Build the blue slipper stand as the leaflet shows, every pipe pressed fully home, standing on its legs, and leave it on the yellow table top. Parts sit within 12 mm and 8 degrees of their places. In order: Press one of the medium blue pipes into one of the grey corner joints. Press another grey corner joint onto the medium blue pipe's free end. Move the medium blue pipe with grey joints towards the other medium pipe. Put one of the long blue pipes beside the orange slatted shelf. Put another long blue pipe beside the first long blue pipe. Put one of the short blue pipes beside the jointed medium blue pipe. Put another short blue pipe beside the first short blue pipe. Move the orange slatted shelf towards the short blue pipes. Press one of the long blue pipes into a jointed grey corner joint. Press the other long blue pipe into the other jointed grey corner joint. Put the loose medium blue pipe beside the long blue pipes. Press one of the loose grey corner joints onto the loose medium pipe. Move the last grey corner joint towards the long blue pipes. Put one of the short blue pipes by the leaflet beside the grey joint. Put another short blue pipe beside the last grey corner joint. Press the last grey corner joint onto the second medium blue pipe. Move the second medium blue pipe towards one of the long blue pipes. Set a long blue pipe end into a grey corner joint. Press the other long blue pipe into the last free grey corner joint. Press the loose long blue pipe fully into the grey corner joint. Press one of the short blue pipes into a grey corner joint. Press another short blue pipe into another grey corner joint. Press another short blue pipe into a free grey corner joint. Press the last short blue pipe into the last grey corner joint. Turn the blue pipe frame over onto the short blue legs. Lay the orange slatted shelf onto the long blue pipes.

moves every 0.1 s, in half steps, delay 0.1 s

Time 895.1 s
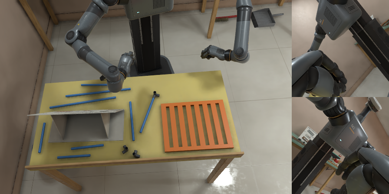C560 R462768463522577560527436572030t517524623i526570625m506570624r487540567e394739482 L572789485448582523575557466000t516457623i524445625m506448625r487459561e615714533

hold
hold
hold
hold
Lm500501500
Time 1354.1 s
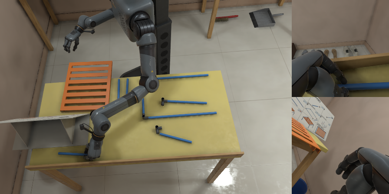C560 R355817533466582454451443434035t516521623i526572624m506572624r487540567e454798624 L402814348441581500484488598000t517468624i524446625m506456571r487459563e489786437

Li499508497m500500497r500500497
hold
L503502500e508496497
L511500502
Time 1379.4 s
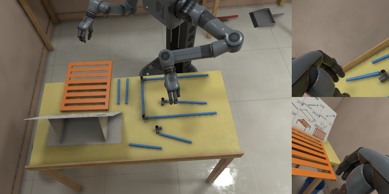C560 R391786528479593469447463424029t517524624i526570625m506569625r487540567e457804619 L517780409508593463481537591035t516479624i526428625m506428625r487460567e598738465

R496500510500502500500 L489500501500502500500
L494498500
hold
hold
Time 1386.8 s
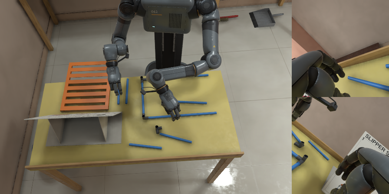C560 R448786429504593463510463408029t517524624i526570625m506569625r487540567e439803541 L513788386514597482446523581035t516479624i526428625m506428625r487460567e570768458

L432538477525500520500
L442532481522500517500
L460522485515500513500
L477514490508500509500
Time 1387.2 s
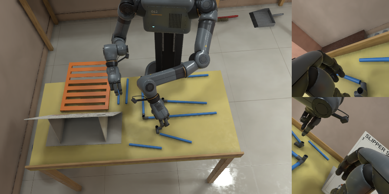C560 R448787429504593463510463408029t517524624i526570625m506569625r487540567e439803541 L500795383502600499443502582035t516479624i526428625m506428625r487460567e556765458

L491506495503500505500
hold
hold
hold
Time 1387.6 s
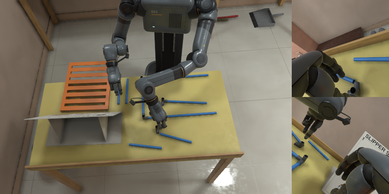C560 R448786429504593463510463408029t517524624i526570625m506569625r487540567e439803541 L498796383500600500443500582035t516479624i526428625m506428625r487460567e555764458

L499510499t501497500i500501500m500501500
L497520497t501493499i500503499m500503499r500500498
L496528496t500498500i500501500m500501500r500499500e499500501
L494532497t500501500
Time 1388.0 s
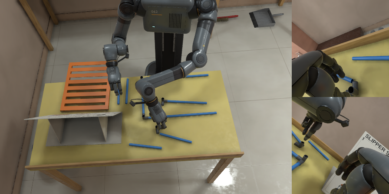C560 R448786429504593463510463408029t517524624i526570625m506569625r487540567e439803541 L498800382500600500443500582028t517475623i526430624m506430624r487460566e555764459

L497530497r500500501
L497526500
L500522500
L501520501
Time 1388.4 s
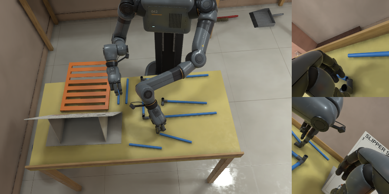C560 R448787429504593463510463408029t517524624i526570625m506569625r487540567e440803541 L497805382500600500443500582032t517477623i526429625m506429624r487460567e554766460

L501518501
L500512500
hold
hold
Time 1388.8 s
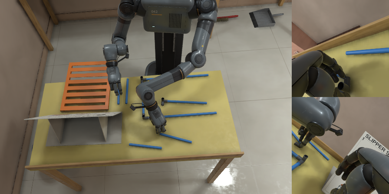C560 R448786429504593463510463408029t517524624i526570625m506569625r487540567e440803541 L497808382500600500443500582031t517477623i526429625m506429624r487460567e554766460

L500500500
hold
Lt500497500i500503500m500503500
Li500502500m500501500
Lt501491498i500504499m500504499r500500498
L500500500t500498500i500501500m500501500r500501500
Lt500494499i500504499m500504499r500500499
Lt499502500i500499500m500500501r500500501
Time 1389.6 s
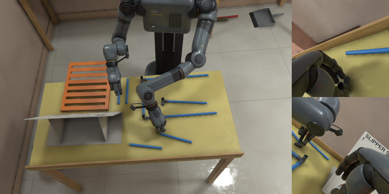C560 R448786429504593463510463408029t517524624i526570625m506569625r487540567e440803541 L497808382500600500443500582023t517471623i525432624m506432624r487460566e554767460

L500502500t500503501
Li500498501
Lt500503501m500499500
Lt500498500i500501500m500503500
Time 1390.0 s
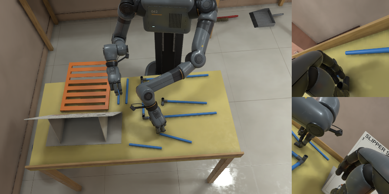C560 R448787429504593463510463408029t517524624i526570625m506569625r487540567e440803541 L497809382500600500443500582026t517474624i525432625m506432625r487460567e554767460

Lt500494500i500505500m500506500
hold
Lt500495500i500505500m500506500
Lt500495500i500505500m500506500
Lt500496500i500505500m500506500
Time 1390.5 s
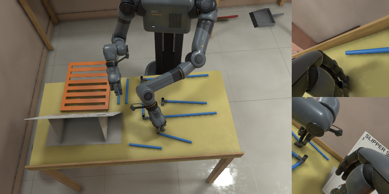C560 R448787429504593463510463408029t517524624i526570625m506569625r487540567e440803541 L497809382500600500443500582013t517468624i525437625m506439625r487460567e554767460

Lt500501500i500505500m500501499
Li499506500
Lt500493498i500502499m500504498
Lt501484496i500503498m500508498r500500498
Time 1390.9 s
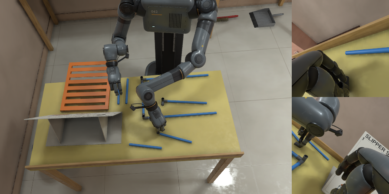C560 R448787429504593463510463408029t517524624i526570625m506569625r487540567e440803541 L497809382500600500443500582012t517470624i524442625m506441625r487460567e554767460

Lt502481494i500504497m500509497r500500497
Lt502484495i500506498
Lr500500497
Lt501486496r500500497
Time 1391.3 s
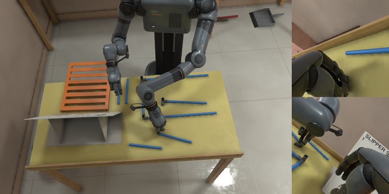C560 R448786429504593463510463408029t517524624i526570625m506569625r487540567e440803541 L497809382500600500443500582008t518466624i525441624m506442625r487460564e554767460

Lm500509496
Lr500500497
L500496500
L500488500
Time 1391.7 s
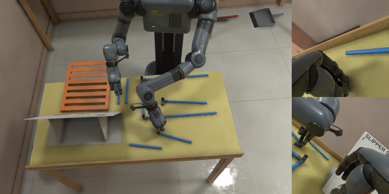C560 R448786429504593463510463408029t517524624i526570625m506569625r487540567e440803541 L497809382500600500443500582008t518466624i525441625m506442625r487460560e554766460

L497478500r500499498
L499470501500502500500
L506468505500506500500
L517470508500512500500m500510496r500499499
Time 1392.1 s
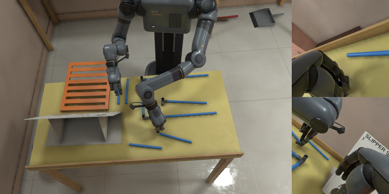C560 R448787429504593463510463408029t517524624i526570625m506569625r487540567e440803541 L497804382500600500444500583008t518466624i525441625m506442625r487459558e555766459

L535480512501522499500
L548490519501528499500
L557498524501534501500t500484495i499507498m500510495r500499499e594530506
R503500500 L560500526501536501500t501482493i499508497m500511494e600526511
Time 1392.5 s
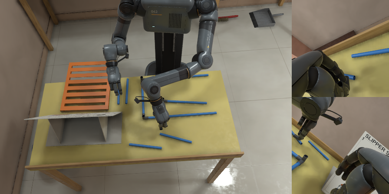C560 R448787429504593463510463408029t517524624i526570625m506569625r487540567e439803541 L505800385500600500460500591008t518466624i525441625m506442625r487458557e571771460

R511500499 L562500526503538500500t501480493i499509497m500512494
R525502499503502500500 L561500525503538500500
R549506496506504500500 L562500523501538501500i499508497m500512494
R570510493508504500500 L561502525501538501500
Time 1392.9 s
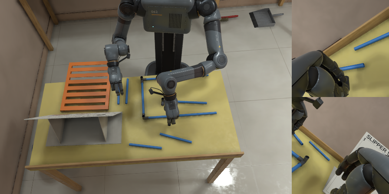C560 R452787428504593464509464407029t517524624i526570625m506569625r487540567e441804539 L518800391500600501487499599007t517466624i525442624m506442625r486457556e591775465

R590514492510506501500 L564500525503538500500
R603514490511506499500 L564500525501536499500
R607514488511506499500 L561500525501536501500
R608514490511506499500e520496448 L561500525501538501500e577482540
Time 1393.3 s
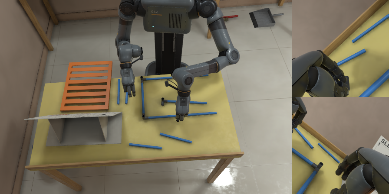C560 R472790427503596471505471405029t517524624i526570625m506569625r487540567e449805531 L531800396501600501515499599007t517466624i525442624m506442625r486457556e608775473

R607514491511506499500e512490444 L561500525503538500500
R604514491511506499500e511486437 L561500525503536500500
R607514491511506499500e510480429 L561500525501536501500
R609514492511506499500e505472419 L562500526501538501500
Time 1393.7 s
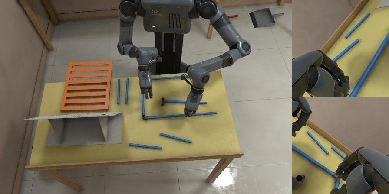C560 R495793425501598479500479402029t517524624i526570625m506569625r487540567e452802517 L545800402501600502542498591007t517466624i525442624m506442625r486457556e624770482

R609514492513506498500e506464415 L564500525500538500500
R607516491513506498500e513458413 L562500523501536499500
R607514491513504498500e522450412 L562500523503536500500
R607514491511504499500e532446416 L561502525503538500500
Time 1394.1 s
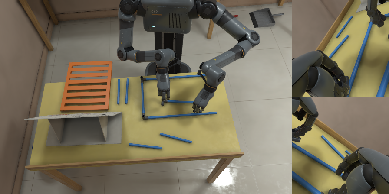C560 R518797424500599487495487401029t517524624i526570625m506569625r487540567e455793498 L558800408502600502566497575007t517466624i525442624m506442625r486457556e634761492

R607514491511506499500e544442421 L562502526503538500500
R606514493513506498500e551438428 L562500526501538501500
R596512495511506497500e552438439 L561500525501538501500
R581512497510504498500e548446455 L559502524503536500500
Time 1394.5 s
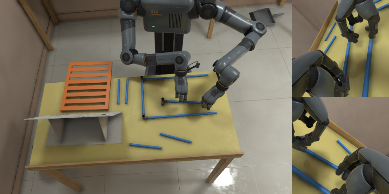C560 R540800422500600496490496401029t517524624i526570625m506569625r487540567e465780483 L571800413502600502584498553007t517466624i525442624m506442625r486457556e640754499

R556508497507502498500e541466475 L551506521503530500500
R534504498 L542512516501524499500
R516502501501500499500 L526520510501516499500t500484494i500506498
L512524505501508499500t499487496i500504499m500510495
